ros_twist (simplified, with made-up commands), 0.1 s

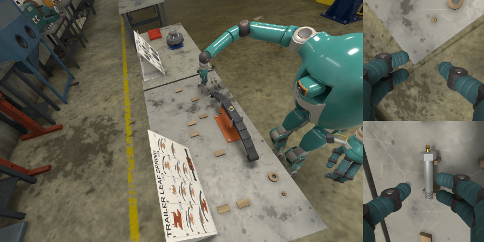R 542 -525 73, 0 -35 -94, 0 94 -35, 29, tips 0 -24 145, 12 22 146, -12 23 146. L 387 372 254, 28 13 -95, -64 -71 -28, 35, tips 0 27 146, 12 -25 147, -12 -25 147. Base. Camera 840 476 864, -4 -64 -77, -95 26 -17

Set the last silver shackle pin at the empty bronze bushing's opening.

right_twist: {linear: {x: 0.007, y: 0.007, z: -0.062}, angular: {x: 0.00, y: 0.00, z: 0.00}}
right_gripper: {position: 0.029}
right_thumb: {thumb_x: 0.000, thumb_y: 0.000, thumb_z: 0.000}
right_index: {index_x: 0.000, index_y: 0.000, index_z: 0.000}
right_middle: {middle_x: 0.000, middle_y: 0.000, middle_z: 0.000}
left_twist: {linear: {x: 0.000, y: 0.000, z: 0.000}, angular: {x: 0.00, y: 0.00, z: 0.00}}
left_gripper: {position: 0.035}
left_thumb: {thumb_x: 0.000, thumb_y: 0.000, thumb_z: 0.000}
left_index: {index_x: 0.000, index_y: 0.000, index_z: 0.000}
left_middle: {middle_x: 0.000, middle_y: 0.000, middle_z: 0.000}
cmd_vel: {linear: {x: 0.000, y: 0.000}, angular: {z: 0.00}}
